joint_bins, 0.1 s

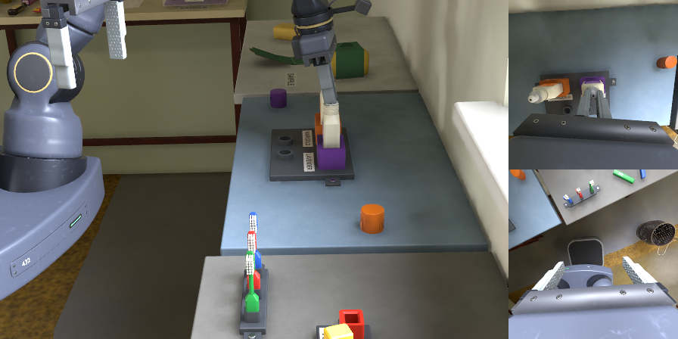R joints -18 10 17 83 -20 99 34, 375 -128 341, 0 0 -100, 0 -100 0, 110. L joints 12 25 0 83 -22 57 6, 534 367 143, 19 3 -98, 18 -98 0, 11. Torso joints 488. Camera 906 -938 625, -34 84 -42, 93 35 -4

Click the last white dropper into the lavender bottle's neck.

128 128 128 128 128 128 128 255 128 129 128 128 128 127 128 0 128
